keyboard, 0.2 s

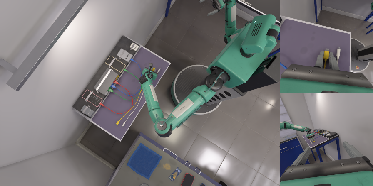R 472 1183 833, -90 7 -43, -43 2 90, 110. L 99 1373 420, 33 74 58, 87 0 -49, 18. Base. Camera 2238, -1 99 16, 100 1 0

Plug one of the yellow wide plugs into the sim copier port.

L> r1 x18
